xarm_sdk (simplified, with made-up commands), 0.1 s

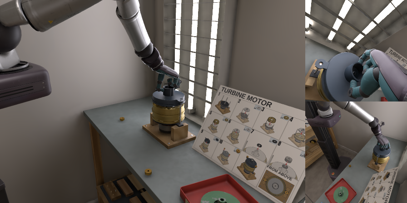R 645 -167 220, 1 -3 -100, 85 -53 2, 28, tips 16 17 108, 16 76 108, 6 45 63, -10 42 56, -22 42 51. Base. Camera -192 -754 572, 72 59 -37, 63 -78 -1
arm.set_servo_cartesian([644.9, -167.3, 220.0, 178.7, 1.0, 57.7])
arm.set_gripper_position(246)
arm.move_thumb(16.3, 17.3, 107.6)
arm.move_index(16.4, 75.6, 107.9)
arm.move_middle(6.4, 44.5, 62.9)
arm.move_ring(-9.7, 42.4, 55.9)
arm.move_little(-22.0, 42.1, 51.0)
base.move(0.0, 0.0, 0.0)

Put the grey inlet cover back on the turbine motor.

arm.set_servo_cartesian([645.4, -167.0, 207.2, 178.5, 1.1, 57.8])
arm.set_gripper_position(113)
arm.move_thumb(16.6, 28.2, 104.3)
arm.move_index(17.7, 64.1, 104.2)
arm.move_middle(6.5, 44.0, 63.1)
arm.move_ring(-9.9, 41.9, 56.4)
arm.move_little(-21.4, 41.4, 51.6)
base.move(0.1, 0.0, 0.0)
